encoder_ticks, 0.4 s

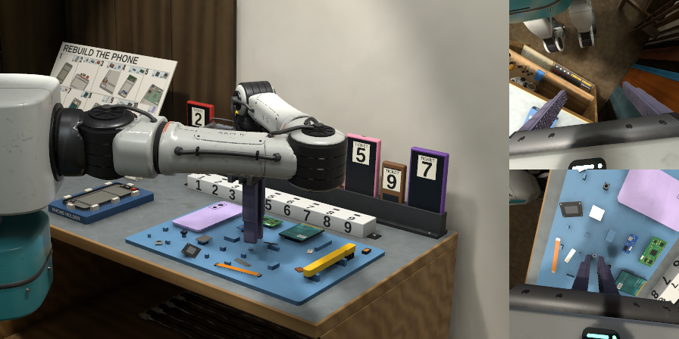R joints 99 102 -95 122 -90 94 -45, 292 -466 42, 0 0 -100, 90 -43 0, 16. L joints 116 45 -88 121 -64 97 -102, 337 159 181, 0 0 -100, 0 100 0, 128. Torso joints 264. Camera -1168 -424 639, 95 -3 -31, -3 -100 1
3171,3214,967,3438,1025,3116,1538,16,3367,2559,1047,3427,1325,3156,893,128,264

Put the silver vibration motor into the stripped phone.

3145,3214,942,3441,1003,3070,1540,16,3367,2559,1047,3427,1324,3156,893,128,264
